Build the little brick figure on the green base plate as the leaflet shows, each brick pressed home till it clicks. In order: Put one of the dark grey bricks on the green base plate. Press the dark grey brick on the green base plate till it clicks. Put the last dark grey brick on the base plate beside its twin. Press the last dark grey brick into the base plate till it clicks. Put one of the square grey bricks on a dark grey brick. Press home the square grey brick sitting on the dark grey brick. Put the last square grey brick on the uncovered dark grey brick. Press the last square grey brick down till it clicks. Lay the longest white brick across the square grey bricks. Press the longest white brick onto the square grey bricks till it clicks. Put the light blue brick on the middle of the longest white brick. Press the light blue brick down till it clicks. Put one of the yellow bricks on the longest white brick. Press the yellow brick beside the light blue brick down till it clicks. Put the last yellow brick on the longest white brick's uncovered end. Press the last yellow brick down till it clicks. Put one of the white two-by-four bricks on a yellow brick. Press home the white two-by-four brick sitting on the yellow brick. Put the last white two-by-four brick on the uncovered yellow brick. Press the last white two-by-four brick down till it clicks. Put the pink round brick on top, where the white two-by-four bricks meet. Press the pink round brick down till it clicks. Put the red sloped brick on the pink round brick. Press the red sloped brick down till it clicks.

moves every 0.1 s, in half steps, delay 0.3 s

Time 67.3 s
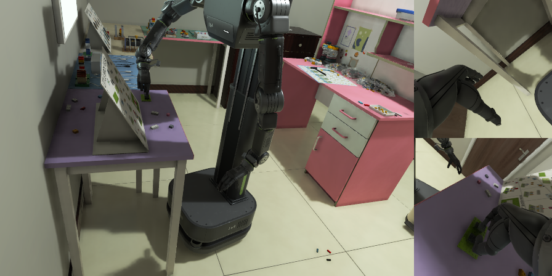C531 R440643580500600499525499403018t514519591i513563597m505537562r492534555l482533550e460551651 L549705489485597481588521542081t513510603i518411604m503410605r489410602l476412586e569596489

Ri501496495
R502500499i501496496
hold
R496500500
R489500500
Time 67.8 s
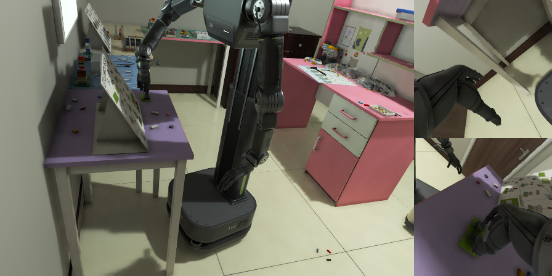C531 R440642580500600500525500403017t514519591i514560592m505537562r492534555l482533550e460551651 L549705489485597481588521542081t513510603i518411604m503410605r489410602l476412586e569596489

R489508500
R494516500
R498522501
R500524500
R500528500
R501530502
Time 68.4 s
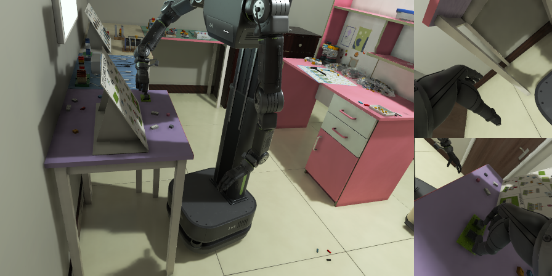C531 R438644580500600500525500403016t514519591i514559591m505537562r492534555l482533550e460553649 L549705489485597481588521542081t513510603i518411604m503410605r489410602l476412586e569596489

R500532504i499503504
R500532506i499504507
R501526508
R502518510
R503510512i498506510
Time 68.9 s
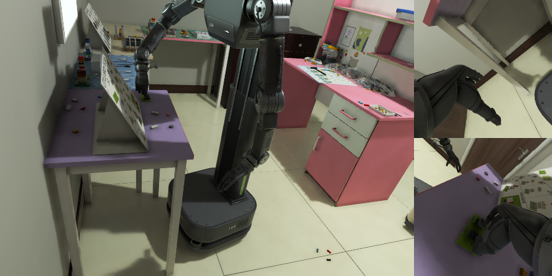C531 R438646579500600498525498403015t514519591i515556585m505537562r492534555l482533550e460555648 L549705489485597481588522542081t513510603i518411604m503410605r489410602l476412586e569596490

R504500511i498507511
R504490509i498508510
R504482505
R503484503
Ri499505502
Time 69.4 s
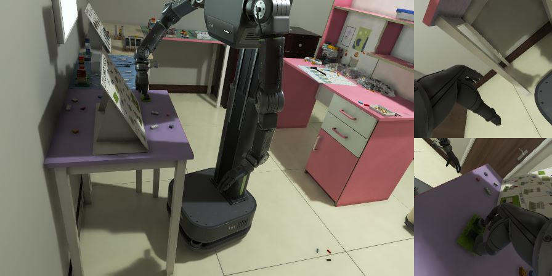C531 R438645580500600498525498403016t514519591i514558591m505537562r492534555l482533550e460553650 L549705489485597481588521542081t513510603i518411604m503410605r489410602l476412586e569596490

Ri501498497
Ri501495495
Ri501496495
Ri500498497
R505492491500496500500
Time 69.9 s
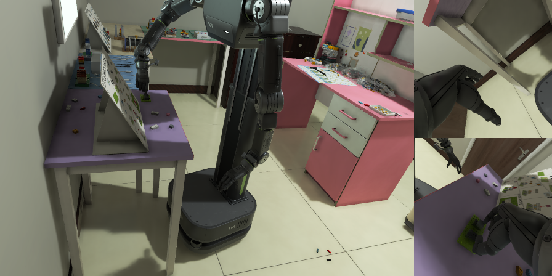C531 R439642580500600500525500403018t514519591i513563595m505537562r492534555l482533550e460551650 L549705489485597481588521542081t513510603i518411604m503410605r489410602l476412586e569596489

R514478477500488500500
R526470453500476500500
R541474425500468500500
R550484404500464500500
R556492393500462500500
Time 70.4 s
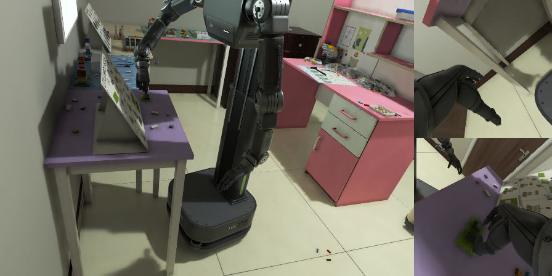C531 R440640578500600500529500404017t514519591i514559591m505537562r492534555l482533550e459551650 L549705489485597481588521542081t513510603i518411604m503410605r489410602l476412586e569596489

R557496389500460500500
R559498390500460500500
R559498390498460501500
R559500390498460501500
R559500390500460500500
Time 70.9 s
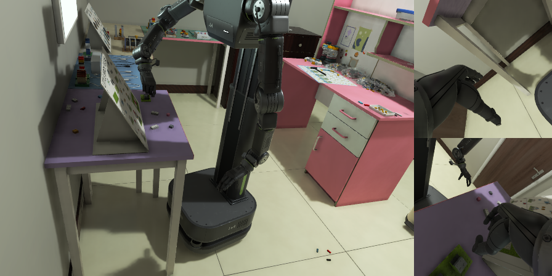C531 R451638558500600500554500416017t514519591i514559591m505537562r492534555l482533550e455564638 L549705489485597481588521542081t513510603i518411604m503410605r489410602l476412586e569596489

R559500390500460500500
R559502390500460500500
R560502392500460500500
R558504393500460500500
R557506395498462501500
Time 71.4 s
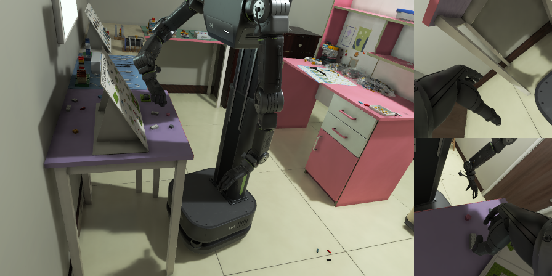C531 R463638534500600500576500435017t514519591i514559591m505537562r492534555l482533550e453577615 L549705489486597481588521542081t513510603i518411604m503410605r489410602l476412586e569596489

R551514406498464501500
R538526433498470501500
R524530462500478500500
hold
hold
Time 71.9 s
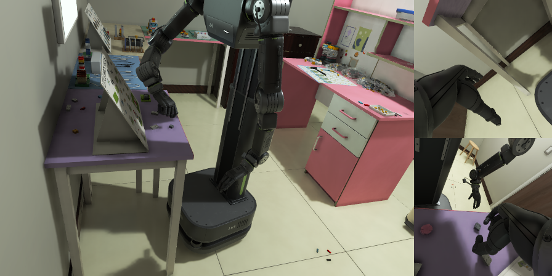C531 R475640512500600500592500460017t514519591i514559591m505537562r492534555l482533550e454582589 L549705489485597481588521542081t513510603i518411604m503410605r489410602l476412586e569596489

R501502502
hold
hold
hold
hold
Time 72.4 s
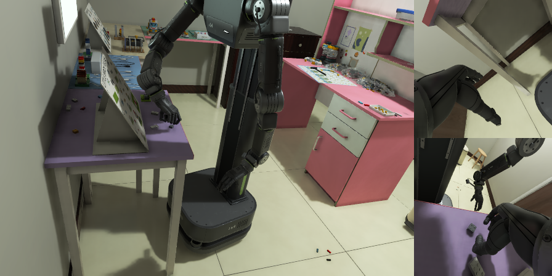C531 R477644509500600500594500466017t514519591i514559591m505537562r492534555l482533550e455582585 L549705489485597481588521542081t513510603i518411604m503410605r489410602l476412586e569596490

hold
R501500504
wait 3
R506508510500506500500
R513520516497510499500
R514526518
R510528515
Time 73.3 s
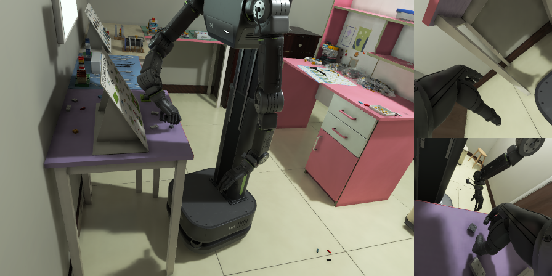C531 R477644509500600500594500466017t514519591i514559591m505537562r492534555l482533550e455583586 L549705489485597481588521542081t513510603i518411604m503410605r489410602l476412586e569596490

R506524509
R504518505
R503510501
hold
hold
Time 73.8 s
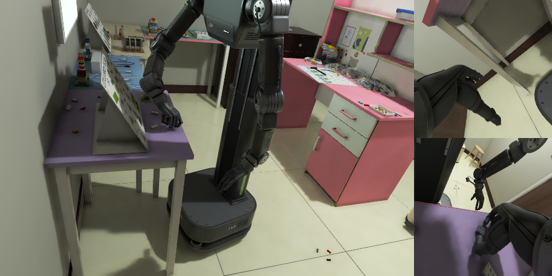C531 R479649512501600499593499462017t514519591i514559591m505537562r492534555l482533550e458585589 L549705489485597481588521542081t513510603i518411604m503410605r489410602l476412586e569596490

R501500502
hold
hold
Rt500504500i500495500
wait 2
Rt501503500i501495500
Ri501495500
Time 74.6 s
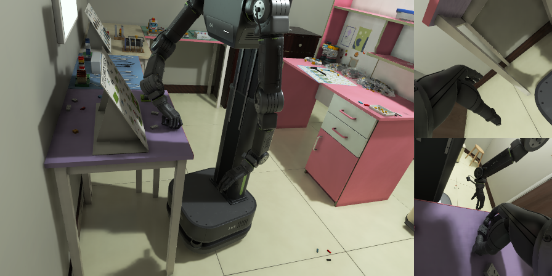C531 R479650512501600499593499462014t514521591i514557591m505537562r492534555l482533550e458585589 L549705489485597481588521542081t513510603i518411604m503410605r489410602l476412586e569596490

Rt500502500
Rt500503500i500495500
Rt500499500i500499500
Rt500501498i500497498m500500499
Rt500504497i501496497m500500497r500500497l501500498
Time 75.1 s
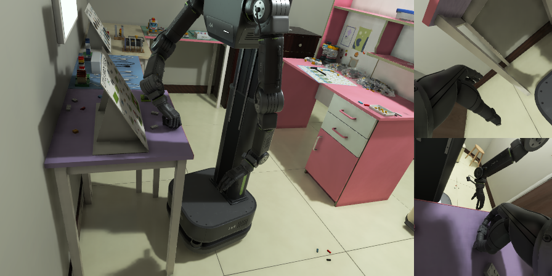C531 R479650512501600499593499462007t515525591i515551592m505537562r492534555l482533550e458585589 L549705489485597481588521542081t513510603i518411604m503410605r489410602l476412586e569596490

R501496502i501496498
R501492502t501505499i501496499m500500497
R498482505500508500500m500500497r500500498l501500498
R496470512502522499500i500495498r500500498
R487466527501536497500t500505498i500494497m500500497r500500498l500500498
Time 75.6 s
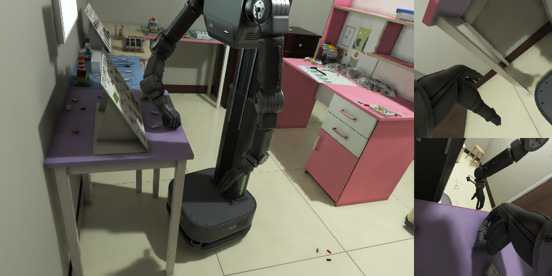C531 R479650512501600499593499462006t515525590i516550591m505537559r492534552l482533548e458585589 L549705489485597481588521542081t513510603i518411604m503410605r489410602l476412586e569596490

R476472546500544494500
R465482564499546492500i501494498m500500498r500500498l500500498
R460490577498546490500
R457494580498544490500m500501498r500500498l500501498
R457496580498544490500
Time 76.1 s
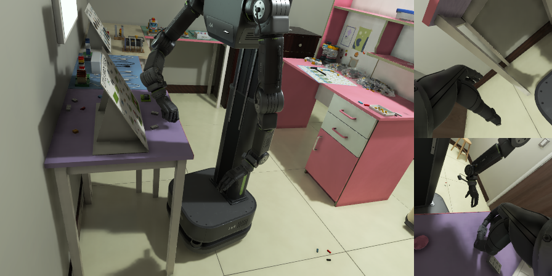C531 R475644518503600499581497441006t515525590i515550592m505537555r492534550l482533545e457583602 L549705489485597481588521542081t513510603i518411604m503410605r489410602l476412586e569596490

R457496575498544490500
R460496572498544490500i501494497r499501499l500501499
R460498568496544491500
R461498565496544491500
R464498560497546493500
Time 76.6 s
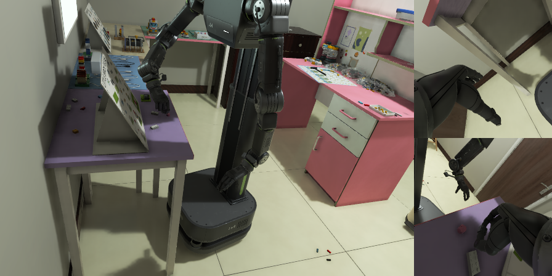C531 R466643535510599495557490418006t515525590i515550592m505538553r492534548l482534543e459578623 L549705489485597481588521542081t513510603i518411604m503410605r489410602l476412586e569596490

R465498557497546493500r500501499
R468500554497546493500
R470500553496544491500e514464550
R473500550494544491500
R476500548494544491500
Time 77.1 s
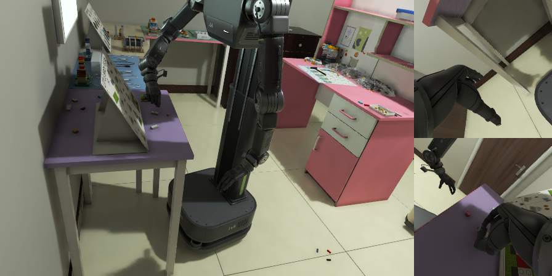C531 R458643547514598489525485404006t515525590i515550592m505538553r491535547l482535543e463571637 L549705489485597481588521542081t513510603i518411604m503410605r489410602l476412586e569596490

R482498546495544493500
R486498546493544494500
R490496545491546495500
R496496543491546495500
R499496539492544497500
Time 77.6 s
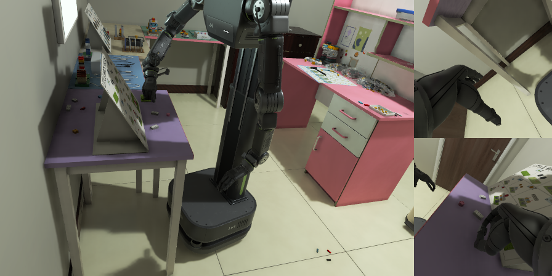C531 R453643557515597480492481402006t515525590i515550592m505538553r491536547l482535542e466564647 L549705489485597481588521542081t513510603i518411604m503410605r489410602l476412586e569596490

R502496536492544497500e509470527
R502496536493544499500e492464518
R499496535496546501500e481462512
R493498537501546502500
R485498538508546503500
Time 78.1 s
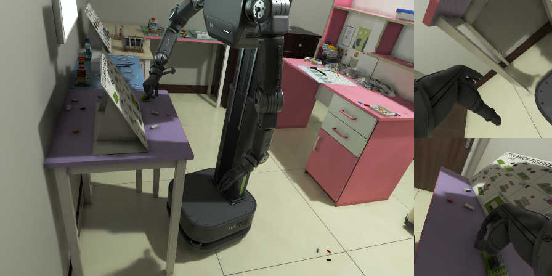C531 R452642566509595470460476412006t515525590i515550592m505538553r491536547l482535542e469557653 L549705489485597481588521542081t513510603i518411604m503410605r489410602l476412586e569596490

R482498535512544502500
R477498533516544502500
R474498532518544501500
R471498531522542500500
R471500529521542498500
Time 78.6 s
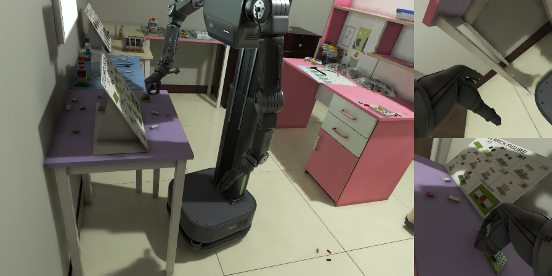C531 R448641573498596473433478429006t515525590i515550592m505538553r491536547l482535542e466552655 L549705489485597481588521542081t513510603i518411604m503410605r489410602l476412586e569596490

R470500527522540496500
R470502527519542494500
R471504525519542494500
R478512520517542495500
R484524513514544497500
